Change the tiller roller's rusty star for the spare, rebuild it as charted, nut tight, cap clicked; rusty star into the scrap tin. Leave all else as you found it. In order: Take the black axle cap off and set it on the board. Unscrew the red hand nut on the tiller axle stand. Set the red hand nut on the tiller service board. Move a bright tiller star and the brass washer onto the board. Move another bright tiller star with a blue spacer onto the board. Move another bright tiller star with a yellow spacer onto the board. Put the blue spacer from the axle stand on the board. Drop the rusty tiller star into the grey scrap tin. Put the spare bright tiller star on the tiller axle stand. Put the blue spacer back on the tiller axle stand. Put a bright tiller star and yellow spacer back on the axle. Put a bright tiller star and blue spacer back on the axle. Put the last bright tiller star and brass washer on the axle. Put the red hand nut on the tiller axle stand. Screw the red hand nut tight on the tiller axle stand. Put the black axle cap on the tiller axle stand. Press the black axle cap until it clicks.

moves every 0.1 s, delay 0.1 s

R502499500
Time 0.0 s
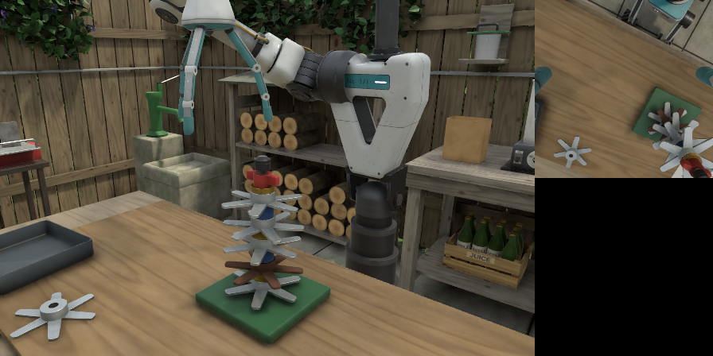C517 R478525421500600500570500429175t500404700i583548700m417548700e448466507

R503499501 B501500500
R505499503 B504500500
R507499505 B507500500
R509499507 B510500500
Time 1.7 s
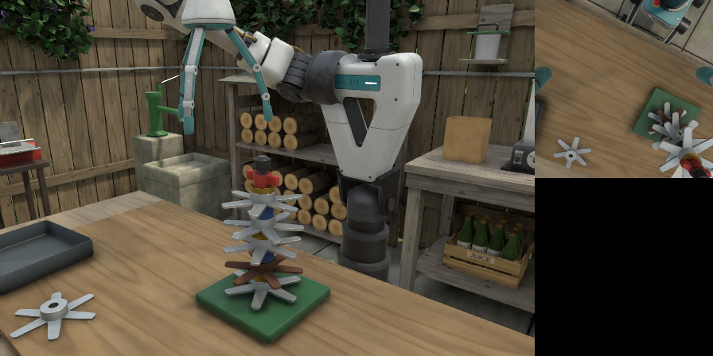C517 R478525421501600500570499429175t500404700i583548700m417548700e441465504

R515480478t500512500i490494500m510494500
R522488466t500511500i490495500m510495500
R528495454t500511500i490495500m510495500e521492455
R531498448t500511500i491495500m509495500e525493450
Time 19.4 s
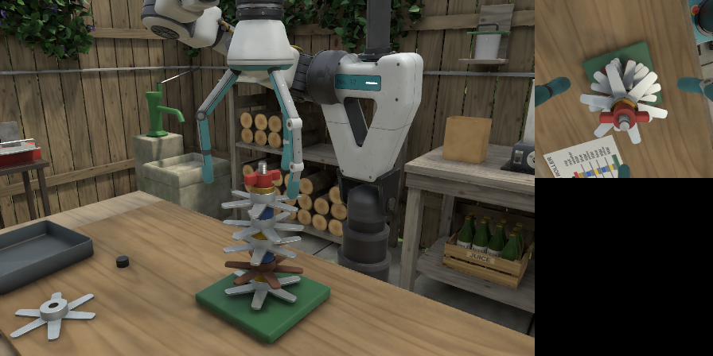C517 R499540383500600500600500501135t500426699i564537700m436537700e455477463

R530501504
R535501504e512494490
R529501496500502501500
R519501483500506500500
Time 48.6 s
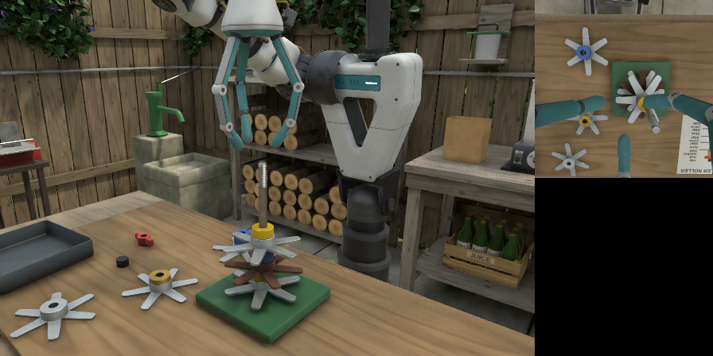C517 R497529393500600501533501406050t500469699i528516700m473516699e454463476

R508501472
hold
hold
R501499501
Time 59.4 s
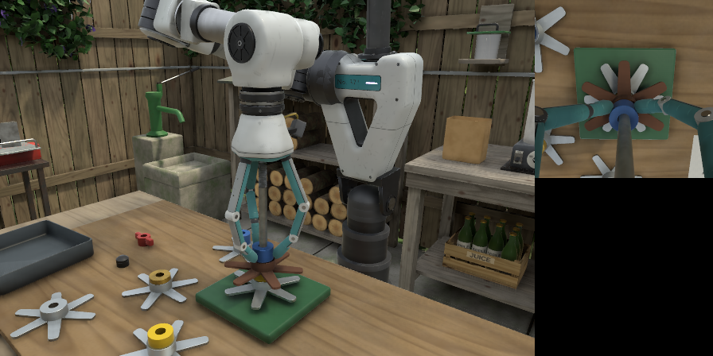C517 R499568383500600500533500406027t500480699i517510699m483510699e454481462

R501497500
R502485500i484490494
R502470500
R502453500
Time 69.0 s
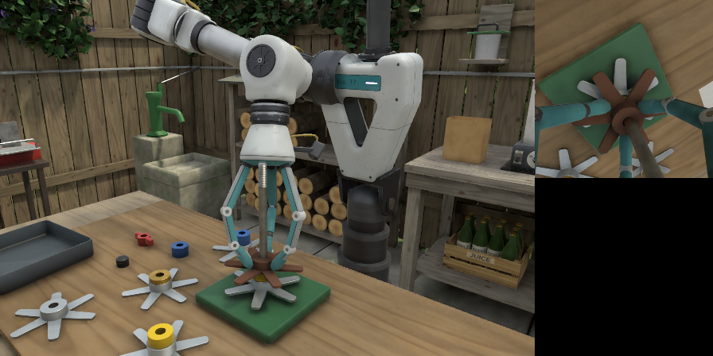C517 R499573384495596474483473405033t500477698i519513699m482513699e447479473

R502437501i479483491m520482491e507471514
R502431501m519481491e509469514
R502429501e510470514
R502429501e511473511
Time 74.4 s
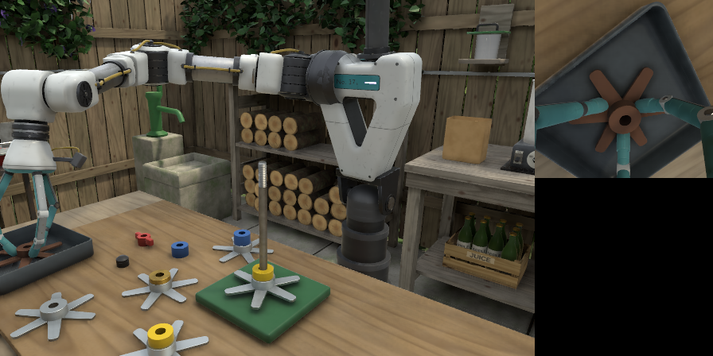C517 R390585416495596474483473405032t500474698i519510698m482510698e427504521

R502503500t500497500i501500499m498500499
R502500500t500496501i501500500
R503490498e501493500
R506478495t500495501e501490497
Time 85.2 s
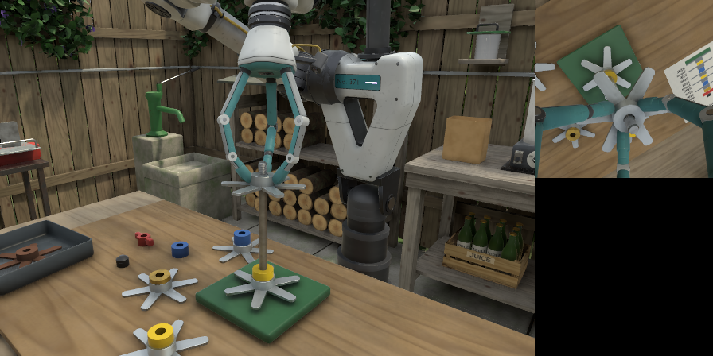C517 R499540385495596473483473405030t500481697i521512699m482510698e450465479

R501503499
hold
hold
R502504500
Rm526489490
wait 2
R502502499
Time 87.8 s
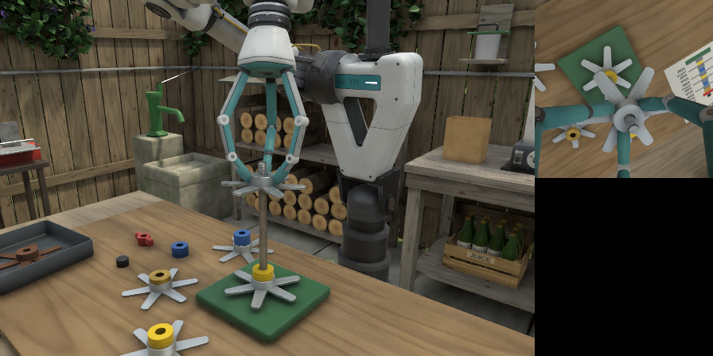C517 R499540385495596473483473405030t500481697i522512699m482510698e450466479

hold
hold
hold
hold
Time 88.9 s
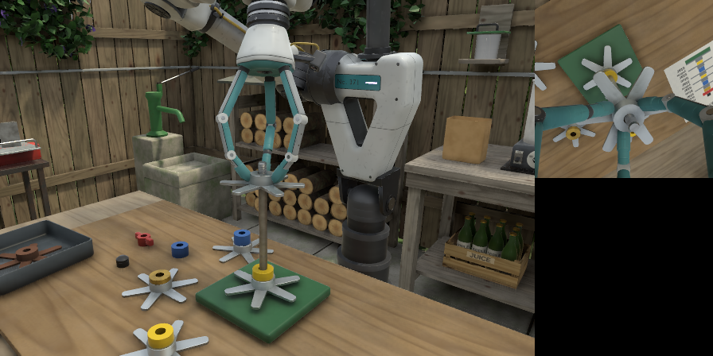C517 R499540385495596473483473405030t500481697i522511699m482510698e450466479

R502504500
hold
R502500500
hold
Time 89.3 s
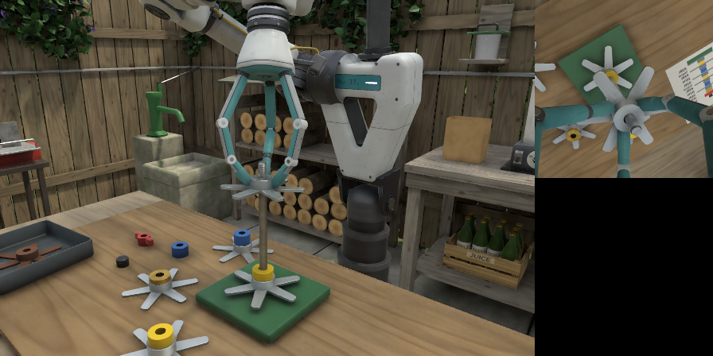C517 R499541385495596473483473405030t500481697i522511699m482510698e450466479

hold
hold
R501513500
R501529500e495513495
R501547500e493520492
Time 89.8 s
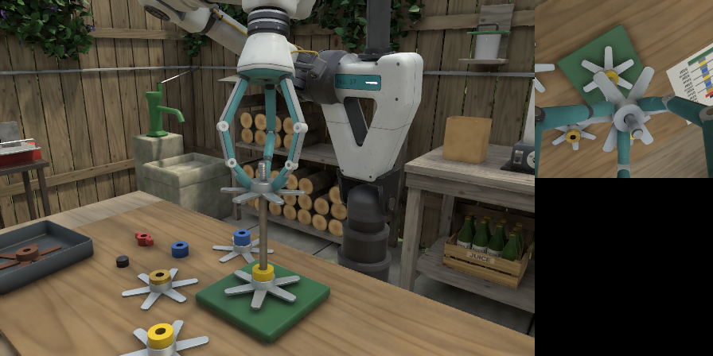C517 R499544385495596473483473405030t500481697i522511699m482510698e450467479

R501556500e493523490
R502556501
R502551501
R502538501
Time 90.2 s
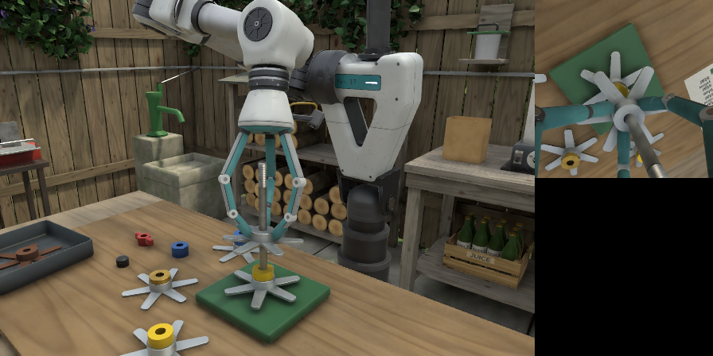C517 R499564385495596474483473405030t500481697i522511699m482510698e447474475

R502525501
R502511501
hold
Rt501516495i471486489m525487490
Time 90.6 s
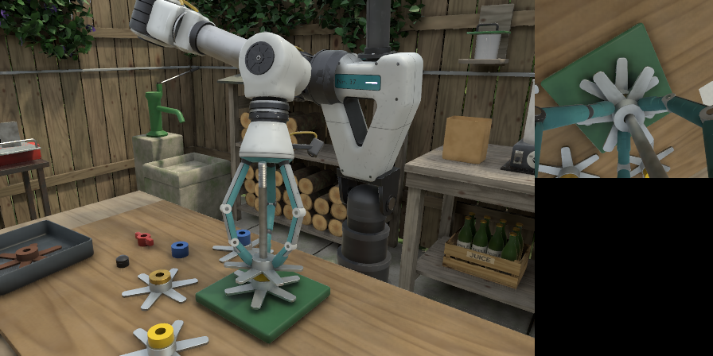C517 R499572385495596473483473405030t500481697i522511699m482510698e446480473

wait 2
R501501500t500508498i485493496m513494496
Rt500501500i500500501m501500500
Rt500499500i501500500m499501500
Rt500498500i501500500
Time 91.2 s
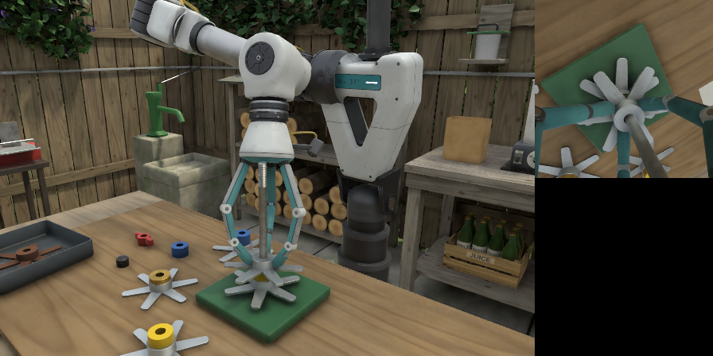C517 R499572385495596473483473405031t500481697i522512699m481511699e446481473

Rt500497500i501500499m499500499
R501497500t500496501i502501500m498501500
R501485500t500490502i505503500m493504501
R501469500t500488502i504503500
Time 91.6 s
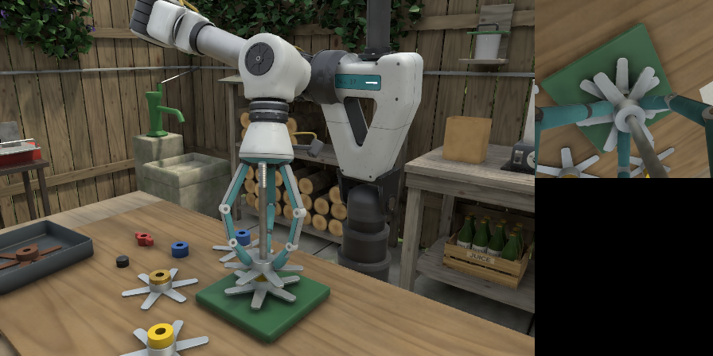C517 R499573385495596473483473405035t500480697i525513699m480512698e446481473

R502453500t500492501i502502500e506475510
R502443500t500498501i499500500
R502436500
R502435500
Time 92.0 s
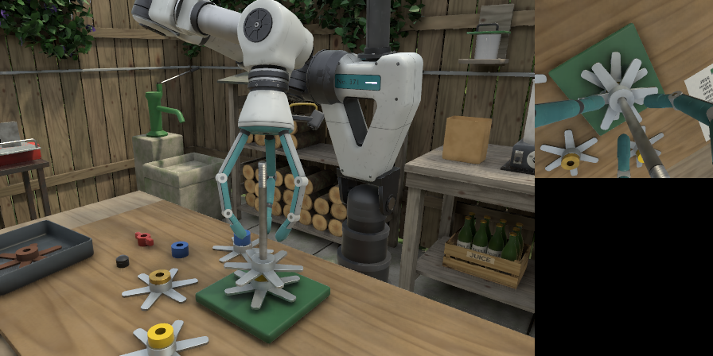C517 R499559385495596473483473405050t500468699i528516699m473515700e447473476

R501437500e510474511
R499442502
R492454509502499501500
R482469517503497501500
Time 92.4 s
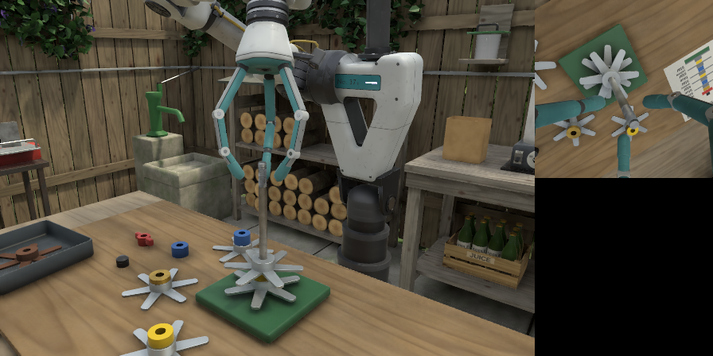C517 R499536385496596473483473405049t500469700i527515699m473515700e451464481

R469485526504494500500
R459497534504492500500
R455507538505491500500e474517541
R455516539505490501500e476519540
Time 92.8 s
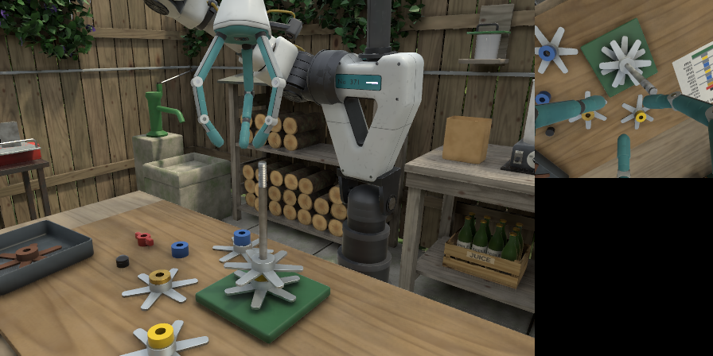C517 R491529392496597476488476404049t500469700i527515699m473515700e446464490

R460527535506489501500e479522533
R466538530507488501500
R473548523508488501500
R479554518508487501500
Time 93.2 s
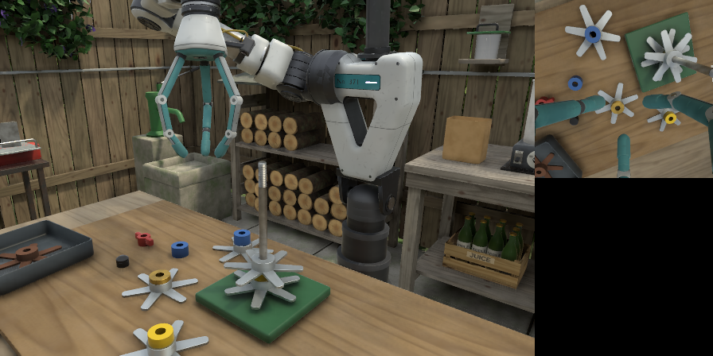C517 R475535406499598482501482402049t500469700i527515699m473515700e438472503

R482557516507487501500e487531505
R484558516507488501500e488530506
R484558516506488501500e490528505
R484557515506488501500
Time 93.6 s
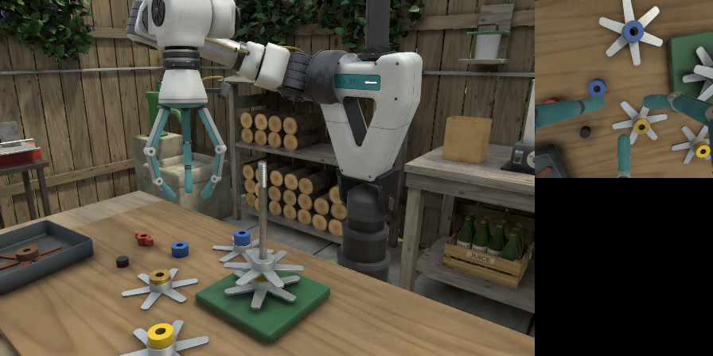C517 R466558414500600492518492402049t500469700i527515699m473515700e433483505

R486550514505489501500
R489541511505491501500
R493525507
hold
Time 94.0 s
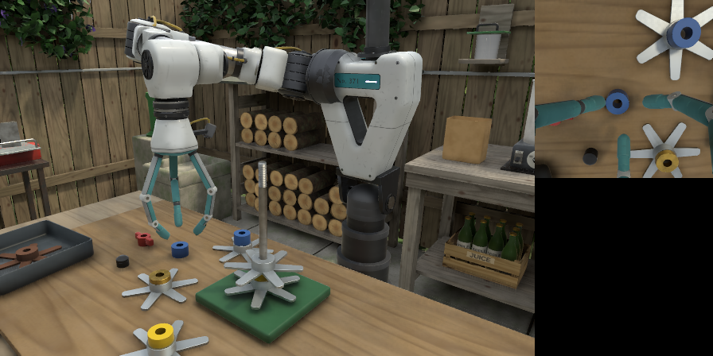C517 R460575419500600498530498405049t500469700i527515699m473515700e430492506

hold
hold
R502505500
R501512500
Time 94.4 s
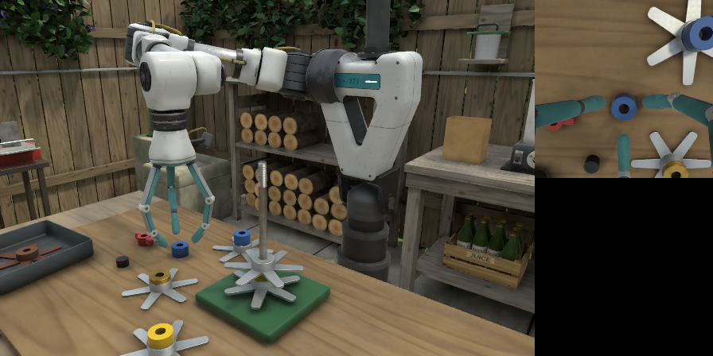C517 R459580421500600500533500406049t500469700i527515699m473515700e430494506

R501517501
R501516501
R501510500
R502505500
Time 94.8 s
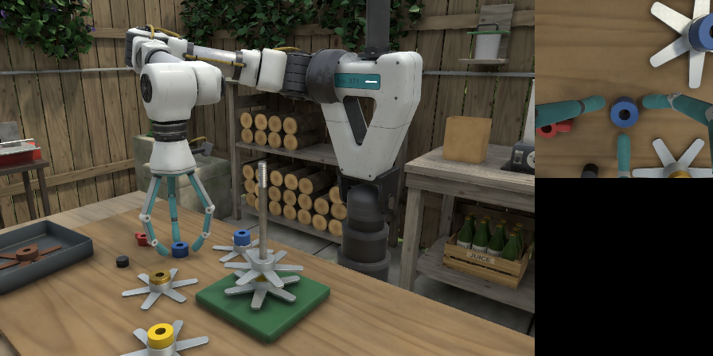C517 R458585421500600500533500406049t500469700i527515699m473515700e429496506

hold
R502499500
hold
Rt500504500i498499500m503499500
Rt500509500i493496500m508496500
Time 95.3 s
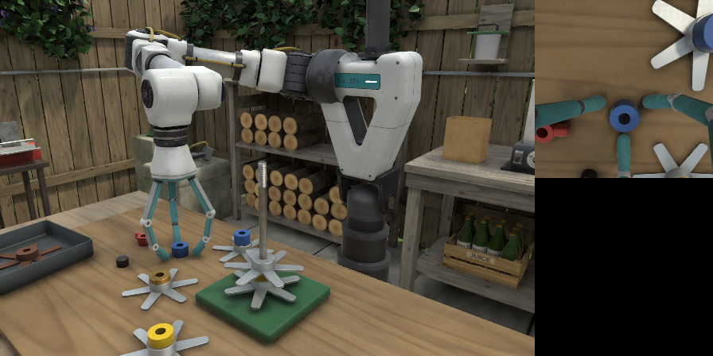C517 R459587421500600500533500406049t500469700i527515699m473515700e429497506

Rt500513500i490494500m511494500
Rt500506500i490494500m509494500
Rt500505500i496498500m505497500
Rt500504499i497499499m503498499
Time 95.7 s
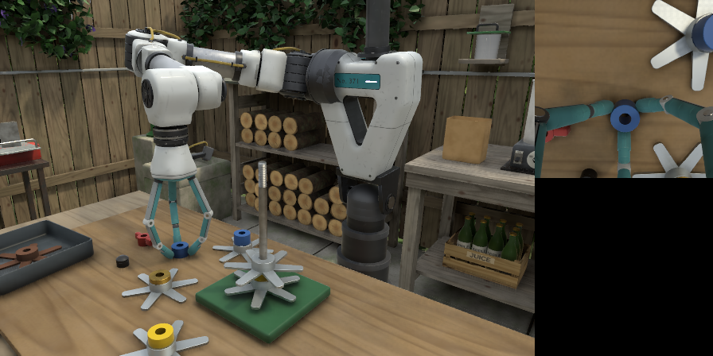C517 R459587421500600500533500406028t500480700i519510700m483510700e429497506

Rt500510497i491496497m510495496
Rt500514495i484491494m516491493
R501497500t500514495i482489493m518490493
R501485500e501491503
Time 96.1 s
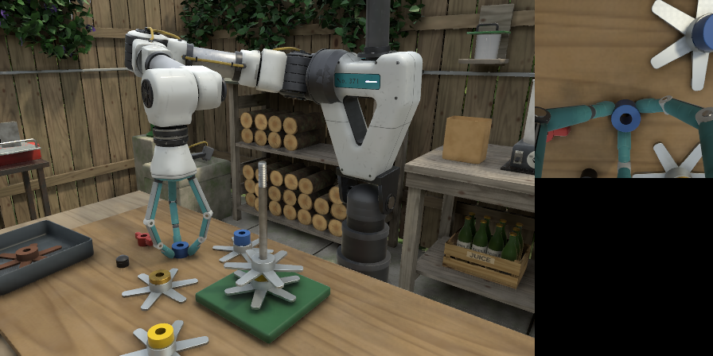C517 R459587421500600500533500406026t500482699i519511700m484510699e429497506

R502471499m516490494e502484504
R506455496e505477501
R510446493t500512496e507474496
R515441488e509472491
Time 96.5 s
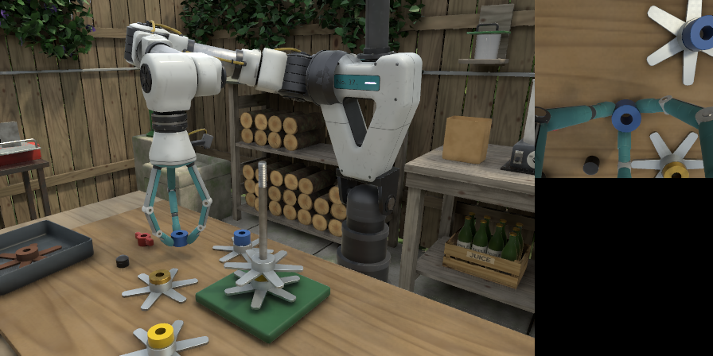C517 R459581420500600500533500406025t500483699i518511699m485510699e430492506

R518442485e511473485
R520443482e513472483
R521443481e514473482
R522443481e516473480
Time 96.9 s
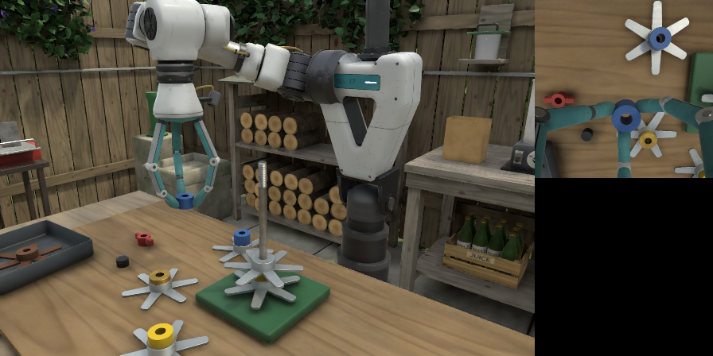C517 R464560416500600500533500406025t500483699i518510699m484510699e434482501

R523445480e517474480
R527449477e520475475
R532456472e523477470
R538467466e525482463
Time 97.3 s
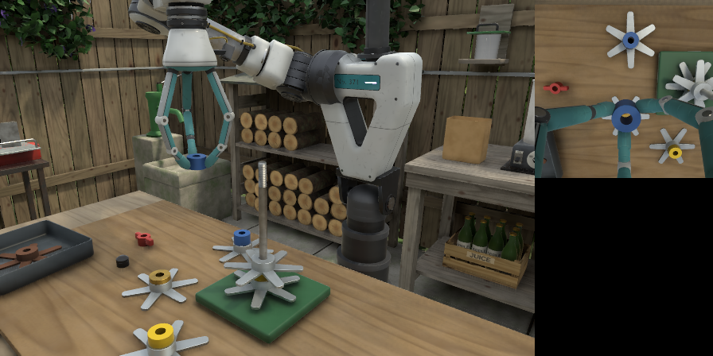C517 R472538408500600500533500406025t500483699i518510699m484510699e441471493

R542478462i481489493m517491494e527487458
R545490459e529492456
R545498459e530496456
R541502464
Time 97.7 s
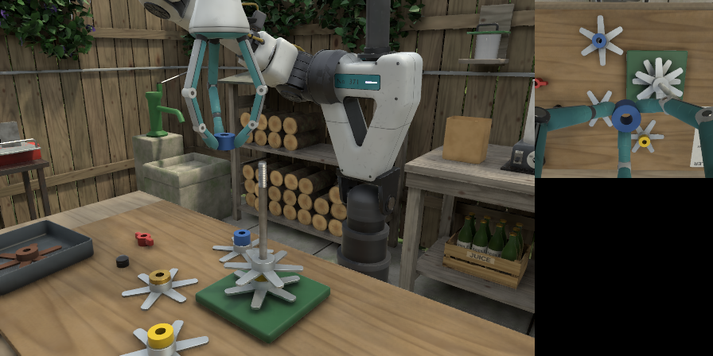C517 R486529395500600500533500406025t500483699i518510699m485510699e451465478

R534501471
R521501483
R510500492
hold
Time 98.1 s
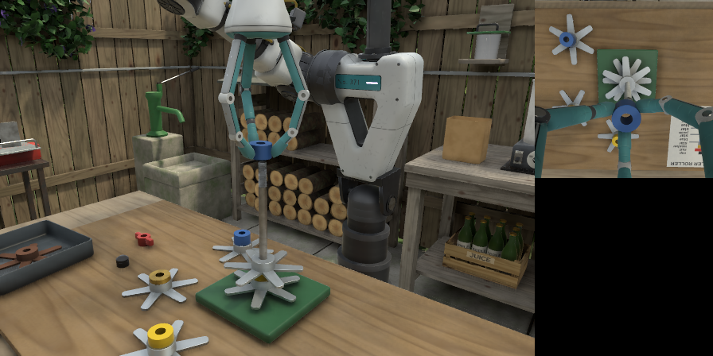C517 R499530384500600501533501406025t500483699i518510699m485510699e460465466

hold
hold
hold
R501500501
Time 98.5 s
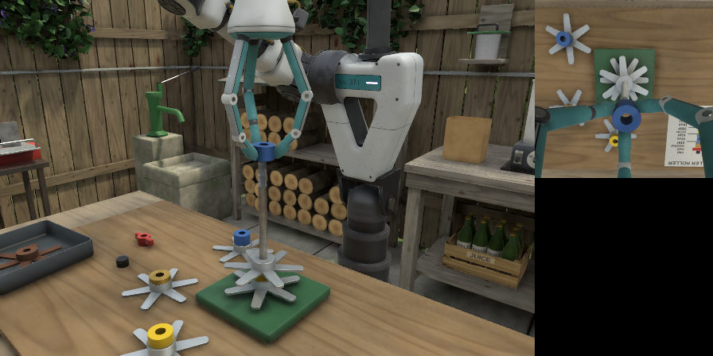C517 R499530383500600500533500406025t500483699i518510699m485510699e460465466

R500501502
R500503502
R501505501
R501506500
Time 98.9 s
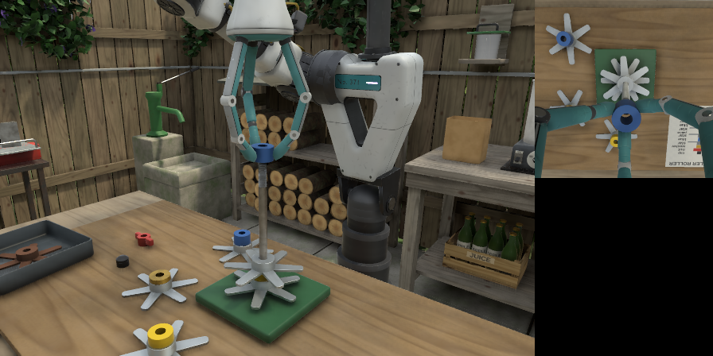C517 R498531384500600500533500406025t500483699i518510699m485510699e459466466

R502506500
R502506500
R502506500
R502506500t500511497m517492494
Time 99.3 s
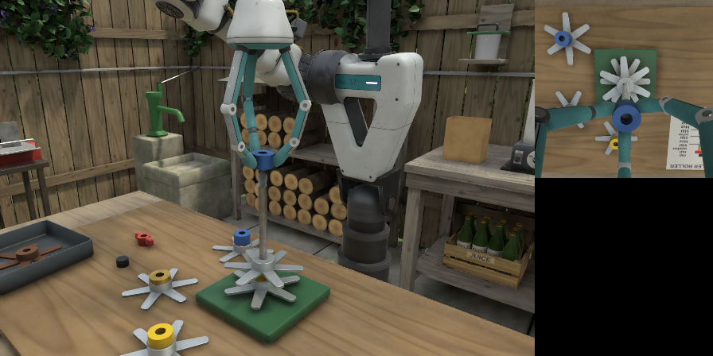C517 R499534384500600500533500406025t500483699i518510699m485510699e459467466

R501506500
R501506500
R501506500
R502506500
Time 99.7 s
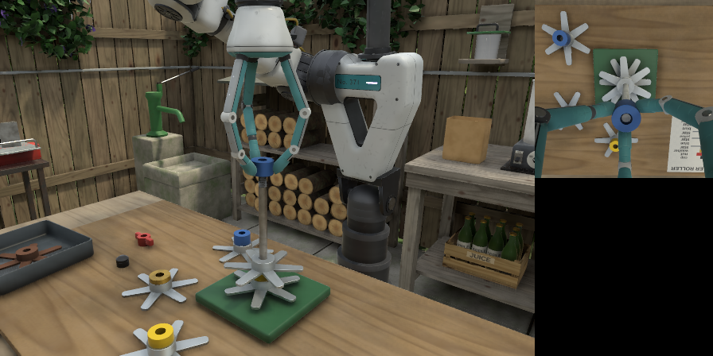C517 R498536384500600500533500406025t500483699i518510699m485510699e458468466

R502506500e499501500
R502506500
R502506500
R502506500
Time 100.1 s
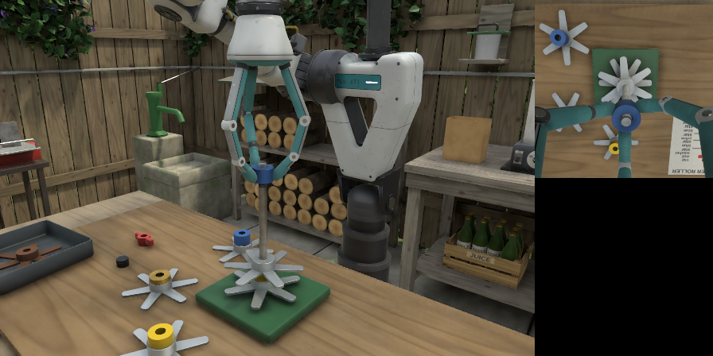C517 R499538384500600500533500406025t500483699i518510699m485510699e458468466

R501507500
R501506500
R502505501
hold
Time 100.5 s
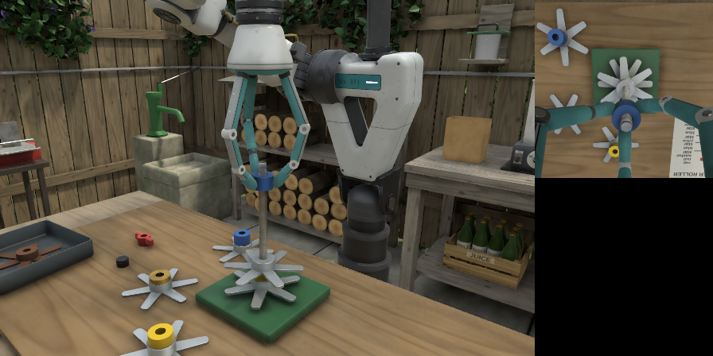C517 R498541384500600500533500406025t500483699i518510699m485510699e457469465

R502500500
hold
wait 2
R501501500
R501511500
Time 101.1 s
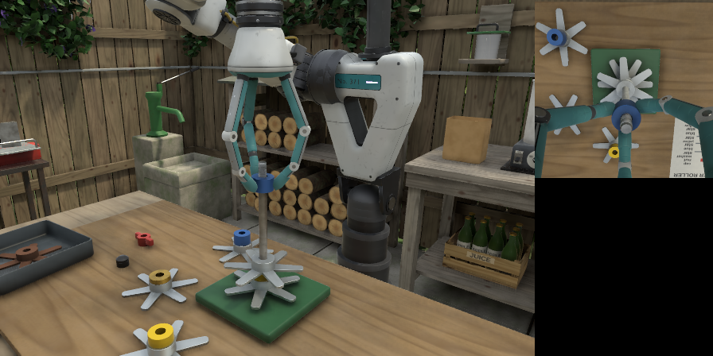C517 R499542384500600500533500406025t500483699i518510699m485510699e457470465

R501525500t501511497i480490492
R501540500e492518497
R502550500e492522495
R502549500e493522494
